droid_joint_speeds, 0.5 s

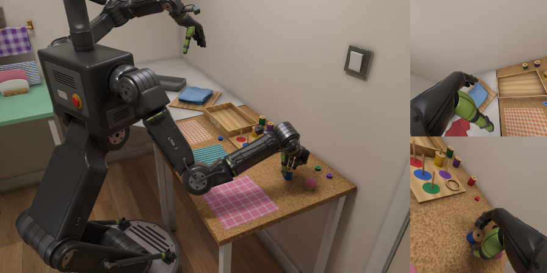R joints -1 38 43 91 50 -83 -31, 370 -579 41, -1 0 -100, 100 -2 -1, 44, tips 14 17 124, 24 76 125, 6 76 125, -10 40 66, -22 40 59. L joints 111 7 -80 89 73 -98 79, 480 -63 366, 0 0 -100, -100 0 0, 96, tips 15 12 123, 21 -106 124, 4 -106 125, -13 -107 122, -28 -104 102. Torso joints 399. Base. Camera -513 -910 731, 66 53 -52, 62 -78 -1

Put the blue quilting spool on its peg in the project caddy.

[-0.01, -0.01, 0.00, -0.01, 0.00, 0.02, -0.02, 0.54, 0.000, 0.000, 0.000, 0.000, 0.000, 0.000, 0.000, 0.000, 0.000, 0.000, 0.000, 0.000, 0.000, 0.000, 0.000, 0.00, 0.00, 0.00, 0.00, 0.00, 0.00, 0.00, 0.00, 0.000, 0.000, 0.000, 0.000, 0.000, 0.000, 0.000, 0.000, 0.000, 0.000, 0.000, 0.000, 0.000, 0.000, 0.000, 0.000, 0.000, 0.000, 0.000]
